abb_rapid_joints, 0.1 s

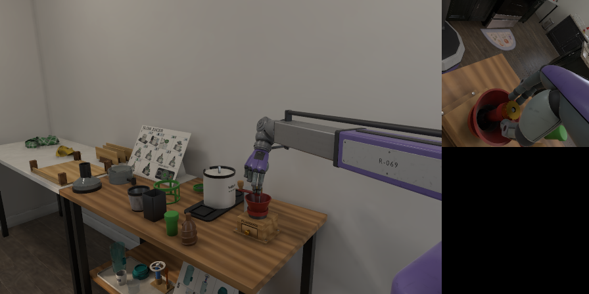R joints 11 88 273 29 -110 -134, 732 -58 180, 9 3 -100, -57 82 -3, 33, tips 15 24 122, 23 71 123, 6 72 123, -9 31 78, -18 32 70. Torso joints 693. Base. Camera -45 641 596, 80 -55 -25, -57 -82 -1
MoveAbsJ [11.3,87.8,272.8,29.1,-109.6,-133.6], vmax, fine, tool0;
g_MoveTo 33.3;
Set_thumb [15.3,23.6,122.0];
Set_index [23.5,71.5,123.1];
Set_middle [6.4,72.2,122.9];
Set_ring [-8.5,31.5,78.1];
Set_little [-18.1,32.0,70.2];
Set_torso [693.0];
Set_base [0.0,0.0,0.0];

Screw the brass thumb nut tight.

MoveAbsJ [11.3,87.8,273.4,29.0,-109.7,-133.5], vmax, fine, tool0;
g_MoveTo 31.4;
Set_thumb [15.3,25.2,122.0];
Set_index [23.5,69.5,123.1];
Set_middle [6.4,70.2,122.9];
Set_ring [-8.4,30.9,77.1];
Set_little [-17.8,32.5,70.3];
Set_base [-0.1,0.0,0.0];
